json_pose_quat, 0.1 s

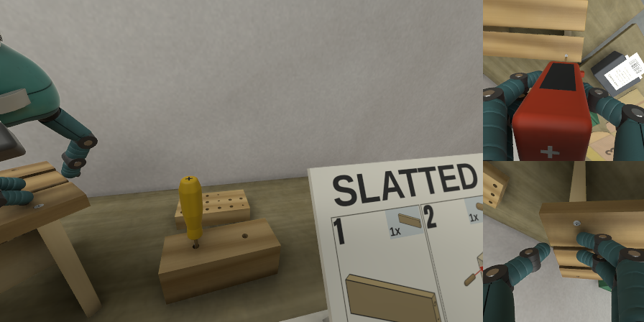R 385 240 972, 38 31 -87, -79 60 -13, 30, tips 0 -24 145, 12 23 146, -12 23 147. L 247 523 1119, 5 -5 -100, -83 55 -7, 35, tips 0 23 143, 12 -28 147, -12 -28 147. Base. Head 0 22. Camera 201 0 1069, 93 0 -37, 0 -100 0
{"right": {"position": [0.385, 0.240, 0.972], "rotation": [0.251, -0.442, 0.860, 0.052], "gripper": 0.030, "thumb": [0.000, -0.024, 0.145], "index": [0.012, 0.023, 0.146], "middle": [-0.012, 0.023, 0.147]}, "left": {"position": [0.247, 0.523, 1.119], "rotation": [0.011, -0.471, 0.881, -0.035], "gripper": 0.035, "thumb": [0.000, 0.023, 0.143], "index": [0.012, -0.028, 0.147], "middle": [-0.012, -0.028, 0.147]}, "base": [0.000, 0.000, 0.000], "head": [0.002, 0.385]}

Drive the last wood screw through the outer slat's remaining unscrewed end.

{"right": {"position": [0.385, 0.240, 0.967], "rotation": [0.250, -0.442, 0.860, 0.051], "gripper": 0.035, "thumb": [0.000, -0.025, 0.145], "index": [0.012, 0.032, 0.149]}, "left": {"position": [0.248, 0.523, 1.121], "rotation": [0.010, -0.471, 0.882, -0.034], "gripper": 0.020, "thumb": [0.000, -0.019, 0.118], "index": [0.012, 0.012, 0.128], "middle": [-0.012, 0.012, 0.129]}}
